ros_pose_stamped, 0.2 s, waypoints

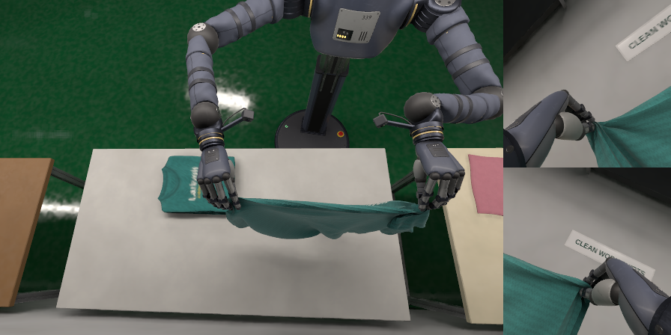R 783 -250 1471, 67 41 -62, 63 14 77, 0, tips 16 43 125, 21 55 127, 2 50 126, -13 47 122, -28 48 109. L 709 167 1470, 76 12 -64, -62 -17 -77, 0, tips 14 -39 125, 21 -52 126, 3 -48 125, -12 -47 122, -28 -49 110. Base. Camera 909 -145 2107, -32 -12 -94, -19 98 -6
right_pose: {position: {x: 0.7830, y: -0.2502, z: 1.4709}, orientation: {x: 0.519, y: 0.734, z: 0.403, w: 0.170}}
right_gripper: {position: 0.0000}
right_thumb: {thumb_x: 0.0160, thumb_y: 0.0433, thumb_z: 0.1249}
right_index: {index_x: 0.0213, index_y: 0.0555, index_z: 0.1268}
right_middle: {middle_x: 0.0025, middle_y: 0.0495, middle_z: 0.1262}
right_ring: {ring_x: -0.0127, ring_y: 0.0471, ring_z: 0.1218}
right_little: {little_x: -0.0279, little_y: 0.0484, little_z: 0.1092}
left_pose: {position: {x: 0.7089, y: 0.1673, z: 1.4701}, orientation: {x: -0.709, y: 0.564, z: -0.288, w: 0.312}}
left_gripper: {position: 0.0000}
left_thumb: {thumb_x: 0.0143, thumb_y: -0.0393, thumb_z: 0.1253}
left_index: {index_x: 0.0214, index_y: -0.0522, index_z: 0.1262}
left_middle: {middle_x: 0.0033, middle_y: -0.0485, middle_z: 0.1254}
left_ring: {ring_x: -0.0124, ring_y: -0.0468, ring_z: 0.1219}
left_little: {little_x: -0.0280, little_y: -0.0487, little_z: 0.1096}
base: {forward: 0.0000, left: 0.0000, turn_left: 0.000}

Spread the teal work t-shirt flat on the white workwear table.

right_pose: {position: {x: 0.8337, y: -0.2440, z: 1.4471}, orientation: {x: 0.514, y: 0.727, z: 0.415, w: 0.189}}
right_thumb: {thumb_x: 0.0209, thumb_y: 0.0825, thumb_z: 0.1019}
right_index: {index_x: 0.0187, index_y: 0.0298, index_z: 0.1151}
right_middle: {middle_x: 0.0053, middle_y: 0.0366, middle_z: 0.1187}
left_pose: {position: {x: 0.7580, y: 0.1750, z: 1.4455}, orientation: {x: -0.699, y: 0.561, z: -0.299, w: 0.327}}
left_thumb: {thumb_x: 0.0203, thumb_y: -0.0807, thumb_z: 0.1018}
left_index: {index_x: 0.0186, index_y: -0.0269, index_z: 0.1142}
left_middle: {middle_x: 0.0049, middle_y: -0.0387, middle_z: 0.1196}
